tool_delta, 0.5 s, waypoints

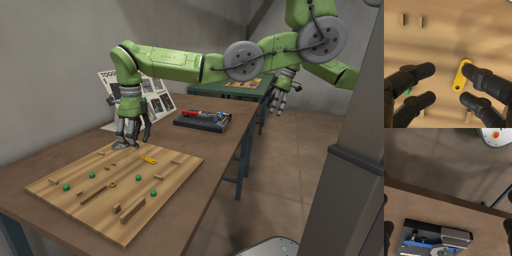R 370 279 930, -35 94 1, -2 0 -100, 126, tips 18 -74 147, 18 74 147, -18 74 147, -18 -74 147. L -177 297 594, -1 100 1, 37 0 93, 28, tips 18 22 146, 18 -22 146, -18 -22 146, -18 22 146. Base. Camera 391, 0 39 92, 100 -1 0

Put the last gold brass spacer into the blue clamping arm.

R500500500 L477384517500499498501t500501499i500500500m500500500r500500500 B500500500
